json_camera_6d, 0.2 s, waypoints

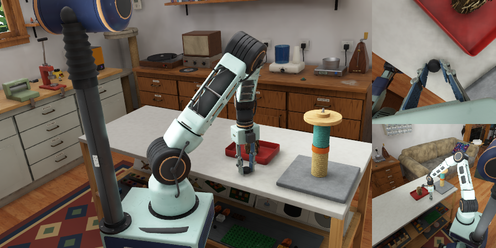R 241 173 1356, 10 92 38, 93 -21 29, 36. Base. Camera 726, -9 -92 -38
{"arm": {"position": [0.241, 0.173, 1.356], "rotation": [-0.345, -0.325, 0.881, 0.934, -0.214, 0.286], "gripper": 0.036}, "base": [0.000, 0.000, 0.000]}

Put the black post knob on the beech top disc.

{"arm": {"position": [0.242, 0.140, 1.340], "rotation": [-0.452, -0.298, 0.841, 0.887, -0.252, 0.388], "gripper": 0.027}, "base": [0.000, 0.000, 0.000]}
